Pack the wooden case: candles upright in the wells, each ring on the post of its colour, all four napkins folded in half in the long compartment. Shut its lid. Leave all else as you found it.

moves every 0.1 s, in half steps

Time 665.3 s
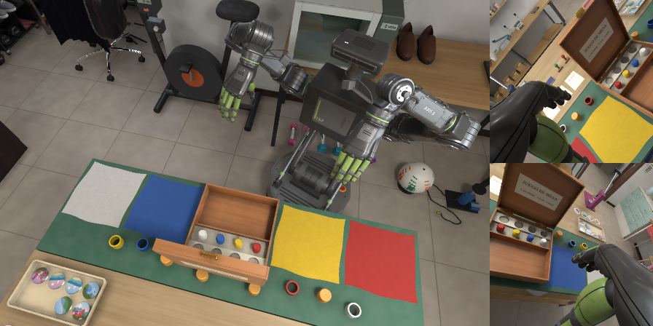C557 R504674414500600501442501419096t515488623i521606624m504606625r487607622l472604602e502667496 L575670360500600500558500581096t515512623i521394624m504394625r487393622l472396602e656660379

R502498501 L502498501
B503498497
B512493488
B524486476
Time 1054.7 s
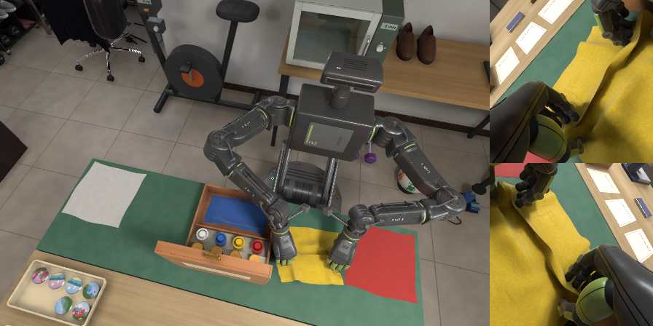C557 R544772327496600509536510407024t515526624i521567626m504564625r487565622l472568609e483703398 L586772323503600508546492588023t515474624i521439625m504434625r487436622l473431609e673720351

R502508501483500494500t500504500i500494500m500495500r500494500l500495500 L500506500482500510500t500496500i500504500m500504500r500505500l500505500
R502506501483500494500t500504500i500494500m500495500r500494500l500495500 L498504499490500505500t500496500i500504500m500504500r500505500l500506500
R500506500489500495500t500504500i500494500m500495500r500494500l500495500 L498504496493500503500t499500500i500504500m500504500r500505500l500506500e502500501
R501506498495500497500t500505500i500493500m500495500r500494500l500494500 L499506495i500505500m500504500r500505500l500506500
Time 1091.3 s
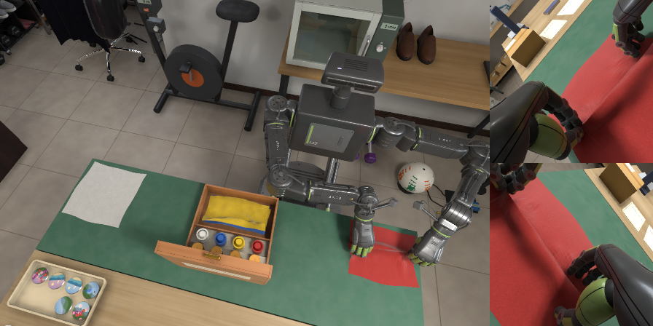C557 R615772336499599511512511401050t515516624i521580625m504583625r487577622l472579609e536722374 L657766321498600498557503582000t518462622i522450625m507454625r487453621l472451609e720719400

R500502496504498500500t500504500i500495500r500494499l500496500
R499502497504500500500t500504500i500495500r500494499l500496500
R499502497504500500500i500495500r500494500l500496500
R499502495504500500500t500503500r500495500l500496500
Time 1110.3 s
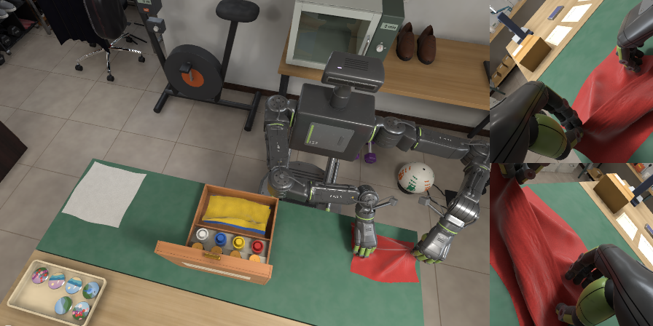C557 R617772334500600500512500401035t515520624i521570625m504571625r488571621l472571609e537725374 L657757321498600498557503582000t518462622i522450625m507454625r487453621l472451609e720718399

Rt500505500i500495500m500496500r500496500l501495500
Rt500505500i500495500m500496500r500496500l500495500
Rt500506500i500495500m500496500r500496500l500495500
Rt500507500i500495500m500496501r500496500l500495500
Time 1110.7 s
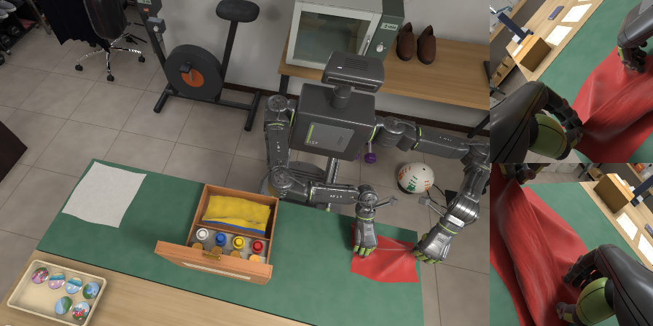C557 R617772334500600500512500401029t515522625i521564625m504566625r488566621l472566609e538725374 L657757321498600498557503582000t518462622i522450625m507454625r487453621l472451609e720718399

Rt500503499i500495500m500496500r500496500l500495500
Ri500495500m500495500r500496500l500495500
Ri500494500m500494500r500496500l500495500
Ri500494500m500495500r500496500l500495500
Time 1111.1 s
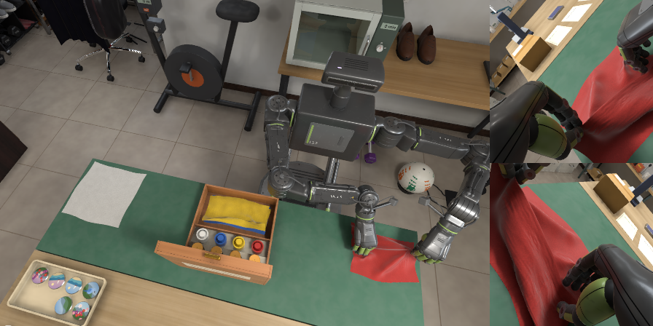C557 R617772334500600500512500401021t515523624i521559626m504560626r488561621l472559609e538725374 L657758321498600498557503582000t518462622i522450625m507454625r487453621l472451609e720718399

Ri500494500m500495500r500496500l500495500
Ri500493499m500495500r500496500l500495500
Ri500492499m500495500r500496500l500495500
Ri500492498m500494499r500496500l500495500
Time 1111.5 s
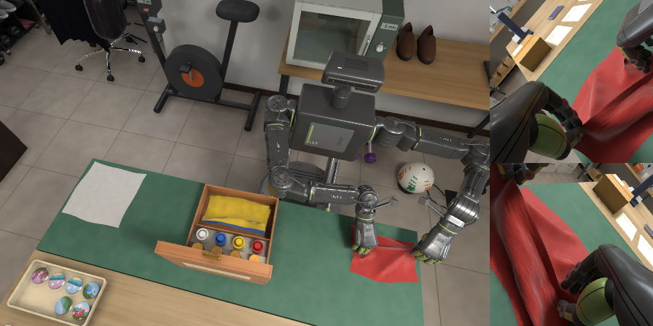C557 R617772334500600499512499401014t515524624i521553626m504554626r488556621l472553609e537725374 L657758321498600499557503582000t518462622i522450625m507454625r487453621l472451609e720718399

Ri500492498m500494500r500495500l501495500
Rm500495500r500495500
Rm500495500r500495500
Rt501515497i499494498m500497498r500495500
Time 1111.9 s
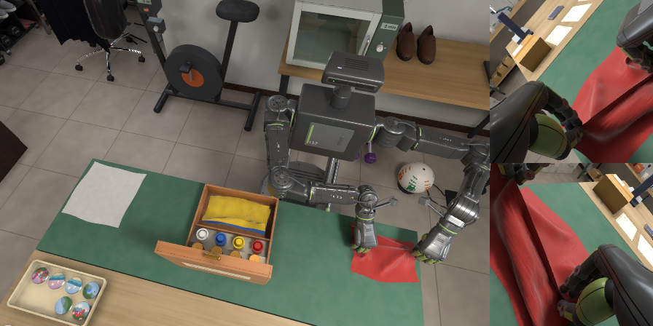C557 R617772334500600499512499401007t515525624i521547624m504548625r488550622l473549609e537725374 L657758321498600498557503582000t518462622i522450625m507454625r487453621l472451609e720718399

Rt503528492i498488494m501494496
Rt504535486i497483491m501492495
Rt503530488
hold
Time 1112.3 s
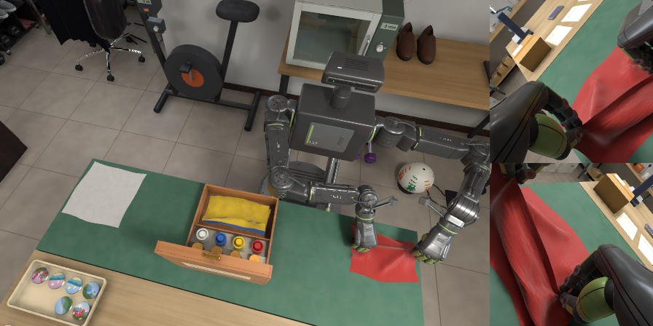C557 R617773334500600499512500401000t516536623i522547624m503545623r488547622l473549609e537725374 L657758321498600498557503582000t518462622i522450625m507454625r487453621l472451609e720718399

Rt503529487i497483491m502493497
Rt503529487
hold
hold
R497498501498500499500
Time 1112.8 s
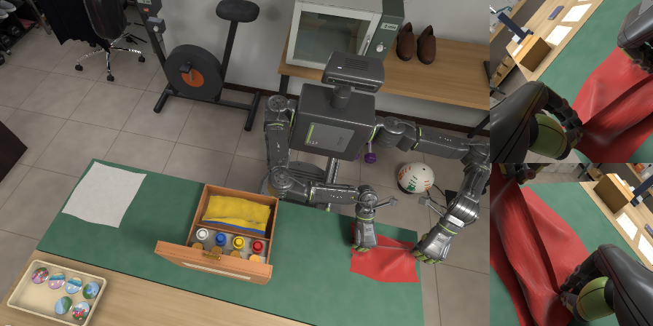C557 R617773334500600499512500401000t515537623i521548625m503544624r488547622l473549609e537725374 L657758321498600498557503582000t518462622i522450625m507454625r487453621l472451609e720718399

hold
hold
R499498502
R498498503497500501500
hold
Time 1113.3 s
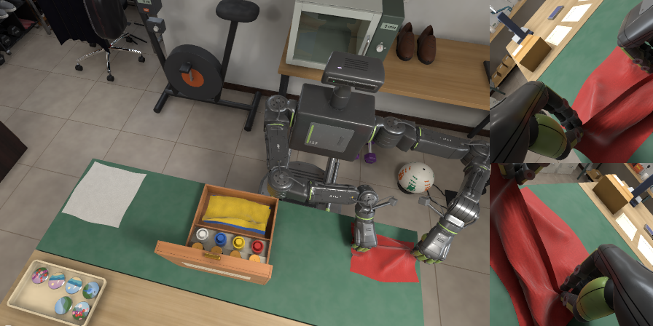C557 R617772334500600498512498401000t515537623i521548625m503544624r488547622l473549609e537725374 L657758321498600498557503582000t518462622i522450625m507454625r487453621l472451609e720718399

hold
R499498502
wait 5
R499496502
R502494501
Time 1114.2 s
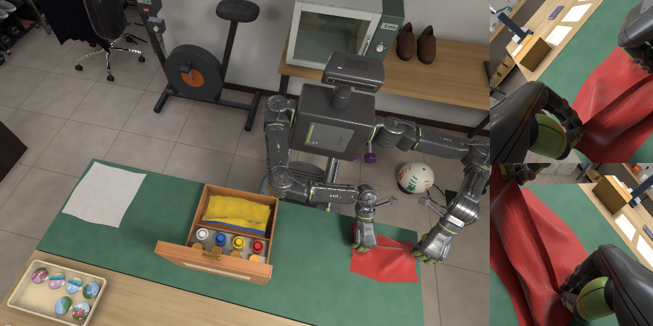C557 R617772334500600498512498401000t515537623i521548625m503544624r488547622l473549609e537725374 L657758321498600498557503582000t518462622i522450625m507454625r487453621l472451609e720718399

R500492500
R499492502
R496490502
R495488504
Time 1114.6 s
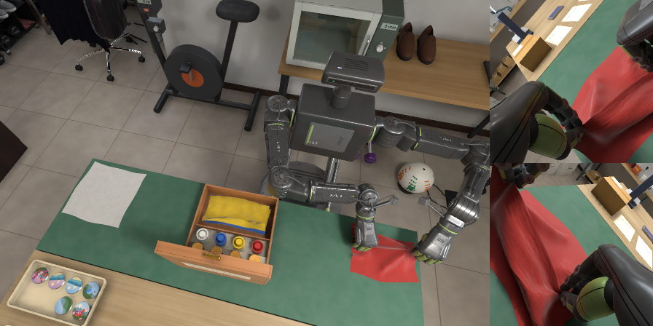C557 R617771334500600498512498401000t515537623i521548625m503544624r488547622l473549609e537724374 L657758321498600498557503582000t518462622i522450625m507454625r487453621l472451609e720718399

R493486503
R496486502
R496482502
R495480504
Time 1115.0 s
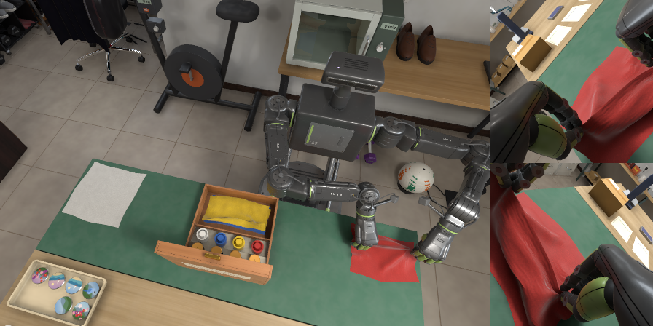C557 R617768334500600498512498401000t515537623i521548625m503544624r488547622l473549609e537723374 L657758321498600498557503582000t518462622i522450625m507454625r487453621l472451609e720718399

R493478503e496484500
R495478504e496482500
R496478502e498478499
R498478503e497476501
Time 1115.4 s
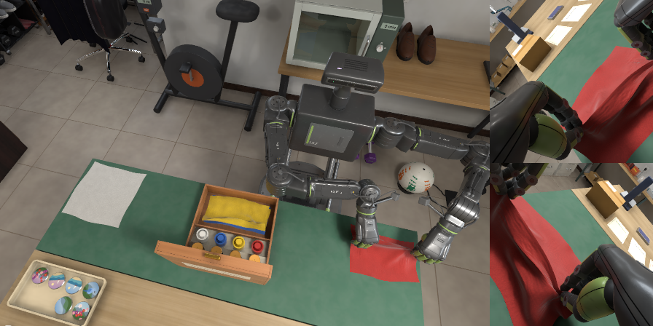C557 R616763334500600498512498401000t515537623i521548625m503544624r488547622l473549609e536719373 L657757321498600498557503582000t518462622i522450625m507454625r487453621l472451609e720718399

R496476502e497472501
R496480502e504474500
R499480502e499480502
R498482503
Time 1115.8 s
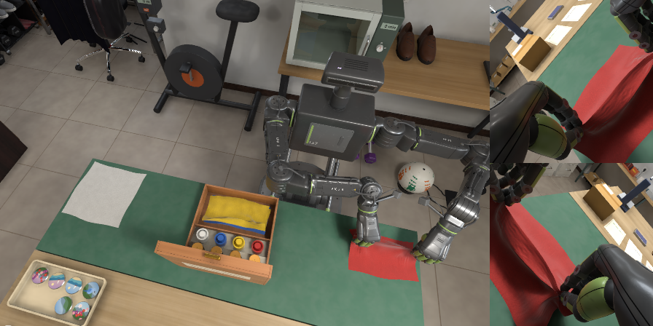C557 R615759335500600498512498401000t515537623i521548625m503544624r488547622l473549609e535714374 L657758321498600499557503582000t518462622i522450625m507454625r487453621l472451609e720718399

R499482502
R499488502
hold
hold
hold
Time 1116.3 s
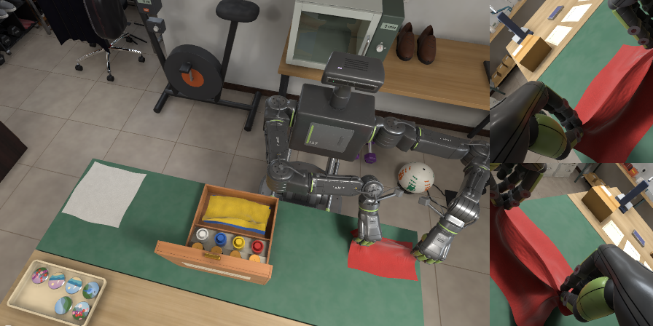C557 R615758335500600498512498401000t515537623i521548625m503544624r488547622l473549609e535713374 L657757321498600498557503582000t518462622i522450625m507454625r487453621l472451609e720718399

R498484503500502500500 L499482502
R498468503500504500500e505470503 L498468503498502499500
R497454501500506500500e508446507 L498456503498504499500
R496448502500506500500e508438510 L497450505501506498500
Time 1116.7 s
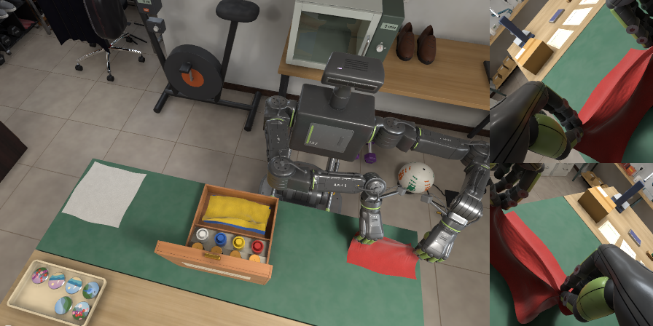C557 R615752334500600498510498400000t515537623i521548625m503544624r488547622l473549609e536707374 L657752321498600498558503581000t518462622i522450625m507454625r487453621l472451609e719718399

R495444504500506500500e504440512 L495442504
R490440505e502446513 L490438505501504498500
R478434505503502499500e490442517 L482434510
R470430507e480448518 L471430513501500498500
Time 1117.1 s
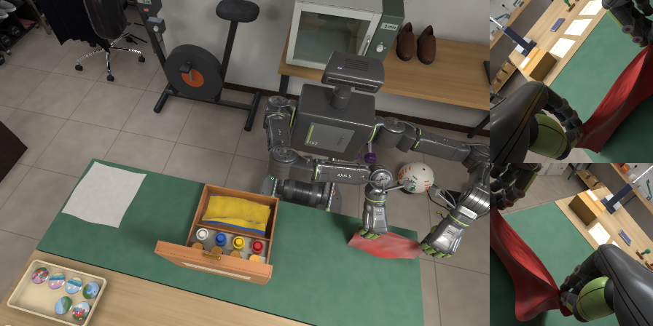C557 R613740335499600499507499400000t515537623i521548625m503544624r488547622l473549609e535694377 L655740322499600499561502580000t518462622i522450625m507454625r487453621l472451609e718716395

R460432511e471470513 L464432518503496499500
R456442515501498498500 L455440520
R447454517503496499500 L449454523502498501500
R441466520 L443468524500498500500e482476472
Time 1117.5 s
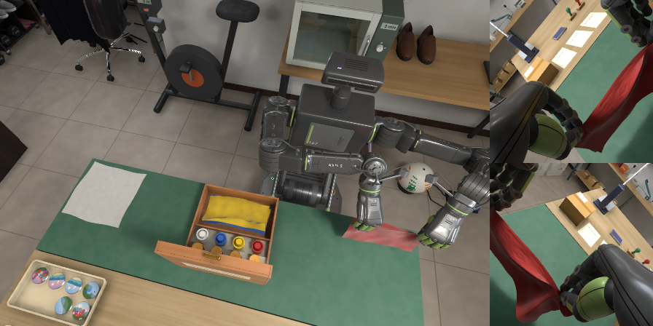C557 R604727337500600500508500400000t515537623i521548625m503544624r488547622l473549609e526689380 L646727326499600500559501581000t518462622i522450625m507454625r487453621l472451609e714712387

R433480525500498500500 L436478529500498500500e482478472
R428490529500498500500 L430488530500498500500
R426496530 L427496531
R427496528 L427496531500498500500
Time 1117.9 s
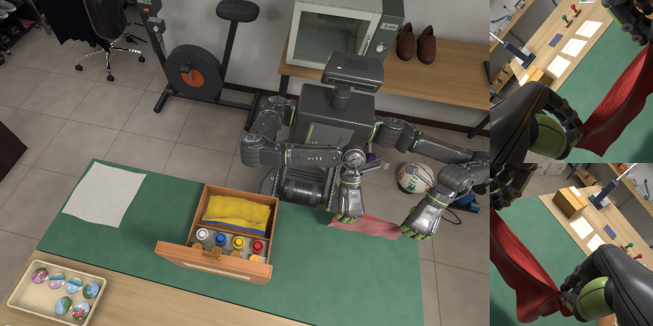C557 R589725343500600500509500400000t515537623i521548625m503544624r488547622l473549609e511689384 L631725332499600500558500582000t518462622i522450625m507454625r487453621l472451609e709708380

R426496530500498500500 L426494533
R426496530 L426494533
R426496530e434506539 L426496533500498500500e457472460
R426496530502498501500e436506543 L426496533e453468462
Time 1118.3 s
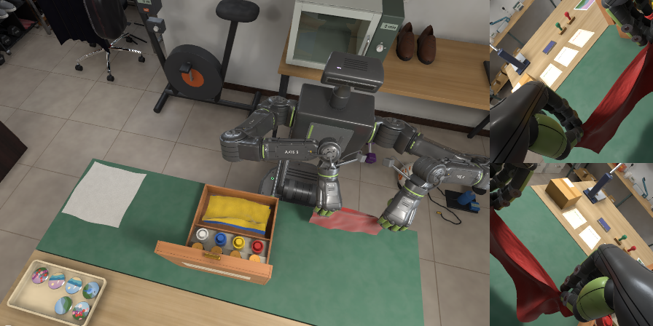C557 R573724348500600500510500401000t515537623i521548625m503544624r488547622l473549609e496691391 L616724338499600500557500582000t518462622i522450625m507454625r487453621l472451609e700703371

R427496531 L428496534
R427498531 L426496533
R427498528500498500500 L427496531500498500500
R427496528 L427496531
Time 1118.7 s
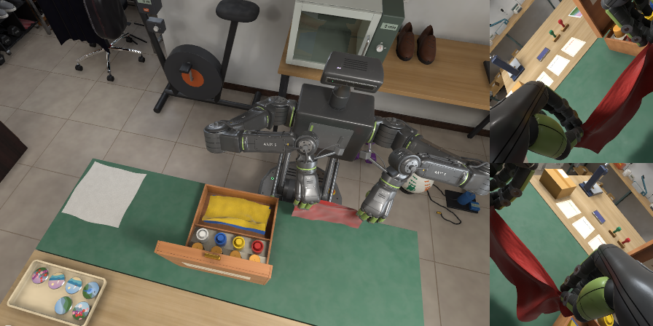C557 R557724354500600500512500401000t515537623i521548625m503544624r488547622l473549609e483695402 L600723345499600500556500583000t518462622i522450625m507454625r487453621l472451609e688697362

R426496530 L426496533
R426496530 L428494534e430466476
R427496531502498501500 L429494532500498500500
R428496529 L429496532
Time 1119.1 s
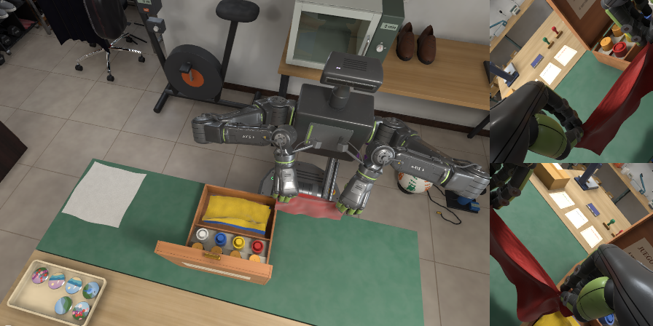C557 R541724360500600500513500401000t515537623i521548625m503544624r488547622l473549609e471700415 L584723351499600500555500584000t518462622i522450625m507454625r487453621l472451609e672690357

R428496529500498500500e460520574 L427496531
R428498529e465518577 L428496529
R428498529 L430498530499498502500
R430498527 L430498530
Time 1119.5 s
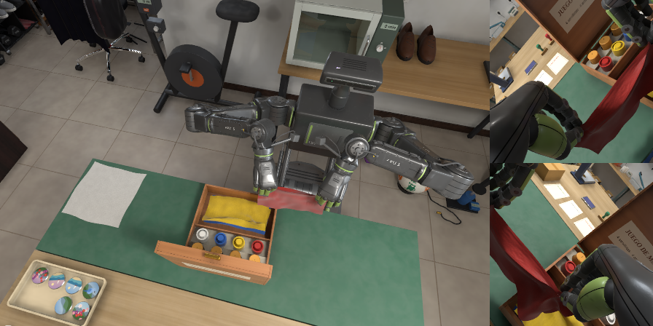C557 R525724366500600500513500401000t515537623i521548625m503544624r488547622l473549609e463705431 L568723357499600500554500584000t518462622i522450625m507454625r487453621l472451609e655685354

R430498527 L428498529
R428498526 L430500527
R430498527 L432500527e424484513
R432500527 L432498527e430484516
